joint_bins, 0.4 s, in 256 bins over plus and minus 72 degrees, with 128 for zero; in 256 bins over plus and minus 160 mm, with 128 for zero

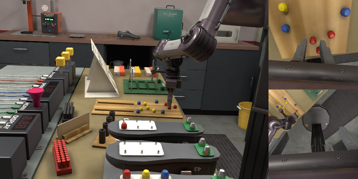R joints 148 11 -101 98 -84 56 174, 376 23 589, 0 0 -100, 0 -100 0, 110. L joints -2 44 -36 109 -71 -56 137, 287 210 41, 0 0 -100, 41 -91 0, 27. Torso joints 937. Base. Camera -238 1269 487, 54 -78 -32, -81 -58 5

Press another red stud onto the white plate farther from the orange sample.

128 128 128 128 128 128 128 255 127 128 125 123 140 128 118 63 128 128 128 128
